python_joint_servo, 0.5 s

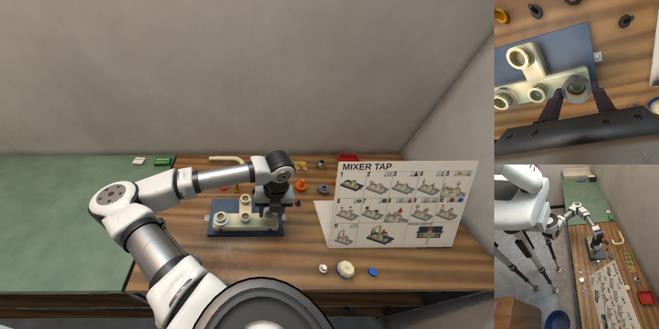R joints -67 86 91 134 94 92 102, 588 3 894, 1 1 -100, 20 -98 0, 53. Torso joints 653. Base. Head 11 45. Camera 250 16 1447, 70 14 -70, 20 -98 0
arm.servo_j([-1.176, 1.495, 1.588, 2.338, 1.647, 1.613, 1.784])
arm.gripper.move(0.053)
torso.move(0.653)
base.move(0.000, 0.000, 0.000)
head.move(0.197, 0.779)

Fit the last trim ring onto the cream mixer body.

arm.servo_j([-1.178, 1.469, 1.664, 2.330, 1.720, 1.576, 1.788])
arm.gripper.move(0.043)
head.move(0.200, 0.778)
